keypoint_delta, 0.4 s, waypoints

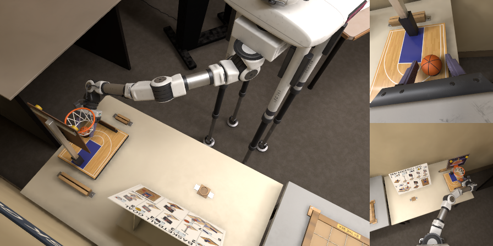R -455 1175 632, -27 63 -73, -94 -1 34, 68. Base. Camera 1220, 2 86 51, 100 -2 0

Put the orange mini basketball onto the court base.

R521450556500501501500501501 B500500500
